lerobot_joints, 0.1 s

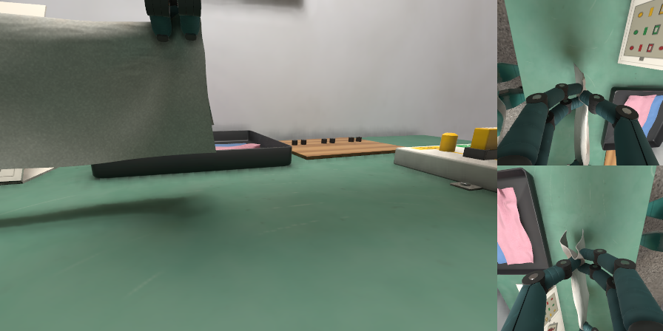R joints 145 52 -79 112 -66 89 92, 408 -18 170, 8 0 -100, -100 1 -8, 0, tips 0 -8 141, 12 7 143, -12 2 145. L joints 123 75 -56 124 -68 104 82, 406 168 168, 8 1 -100, 100 0 8, 0, tips 0 8 141, 12 -5 143, -12 -1 144. Torso joints 331. Base. Head -14 14. Camera 179 -24 102, 94 -24 -25, -25 -97 0
{"right_j1.pos": 145.0, "right_j2.pos": 52.0, "right_j3.pos": -79.5, "right_j4.pos": 111.6, "right_j5.pos": -65.6, "right_j6.pos": 89.5, "right_j7.pos": 91.9, "right_grip.pos": 0, "right_thumb_x.pos": 0.0, "right_thumb_y.pos": -7.5, "right_thumb_z.pos": 141.3, "right_index_x.pos": 11.5, "right_index_y.pos": 7.2, "right_index_z.pos": 143.0, "right_middle_x.pos": -11.5, "right_middle_y.pos": 2.3, "right_middle_z.pos": 144.7, "left_j1.pos": 122.7, "left_j2.pos": 74.8, "left_j3.pos": -55.6, "left_j4.pos": 124.3, "left_j5.pos": -68.3, "left_j6.pos": 104.0, "left_j7.pos": 81.7, "left_grip.pos": 0, "left_thumb_x.pos": 0.0, "left_thumb_y.pos": 7.6, "left_thumb_z.pos": 141.1, "left_index_x.pos": 11.5, "left_index_y.pos": -4.9, "left_index_z.pos": 142.5, "left_middle_x.pos": -11.5, "left_middle_y.pos": -1.1, "left_middle_z.pos": 144.3, "t1.pos": 331.1, "forward.pos": 0.0, "left.pos": 0.0, "turn_left.pos": 0.0, "pan.pos": -14.2, "tilt.pos": 14.4}

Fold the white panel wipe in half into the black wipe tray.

{"right_j1.pos": 145.0, "right_j2.pos": 52.0, "right_j3.pos": -79.5, "right_j4.pos": 111.6, "right_j5.pos": -65.6, "right_j6.pos": 89.5, "right_j7.pos": 92.0, "right_grip.pos": 0, "right_thumb_x.pos": 0.0, "right_thumb_y.pos": 17.1, "right_thumb_z.pos": 125.8, "right_index_x.pos": 11.5, "right_index_y.pos": -10.6, "right_index_z.pos": 133.8, "right_middle_x.pos": -11.5, "right_middle_y.pos": -22.5, "right_middle_z.pos": 129.6, "left_j1.pos": 122.7, "left_j2.pos": 74.9, "left_j3.pos": -55.6, "left_j4.pos": 124.4, "left_j5.pos": -68.2, "left_j6.pos": 104.0, "left_j7.pos": 81.7, "left_grip.pos": 0, "left_thumb_x.pos": 0.0, "left_thumb_y.pos": -16.9, "left_thumb_z.pos": 125.1, "left_index_x.pos": 11.5, "left_index_y.pos": 12.3, "left_index_z.pos": 133.0, "left_middle_x.pos": -11.5, "left_middle_y.pos": 21.8, "left_middle_z.pos": 130.2, "t1.pos": 331.1, "forward.pos": 0.0, "left.pos": -16.7, "turn_left.pos": 0.0, "pan.pos": -14.2, "tilt.pos": 14.4}
